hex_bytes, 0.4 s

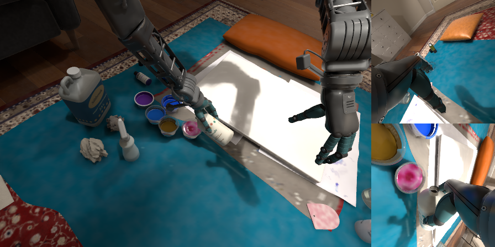R 165 587 381, 57 63 -53, 26 48 84, 61, tips 18 10 125, 22 86 126, 4 86 126, -12 76 121. L 342 354 207, 0 100 0, -28 0 96, 96, tips 15 12 123, 21 -106 124, 4 -106 125, -13 -107 122. Base. Camera 711, 9 83 54, 99 -11 0

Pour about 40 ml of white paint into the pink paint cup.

80080080080080080083E800800800800800800800800800800800800800800800800800800000800800800800800800800800800800800800800800800
